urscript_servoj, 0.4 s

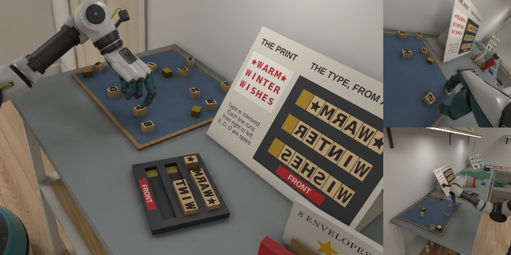R joints 30 21 89 -13 -99 59, 513 -462 78, 0 1 -100, 34 -94 -1, 33, tips 15 23 124, 23 71 126, 7 71 125, -10 40 65, -22 39 59. Torso joints 312. Base. Camera -8 -1143 635, 58 54 -60, 71 -70 6
servoj([0.5267, 0.3742, 1.5460, -0.2345, -1.7229, 1.0318])
rq_move(166)
set_thumb([0.015, 0.023, 0.124])
set_index([0.023, 0.071, 0.126])
set_middle([0.007, 0.071, 0.125])
set_ring([-0.010, 0.040, 0.065])
set_little([-0.022, 0.039, 0.059])
set_torso([0.312])
set_base([0.000, 0.000, 0.0000])

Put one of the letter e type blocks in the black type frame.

servoj([0.6928, 0.0739, 1.3284, -0.6007, -1.8272, 1.2595])
set_middle([0.007, 0.072, 0.126])
set_ring([-0.010, 0.040, 0.066])
set_little([-0.021, 0.039, 0.059])
set_base([0.000, 0.000, 0.0001])
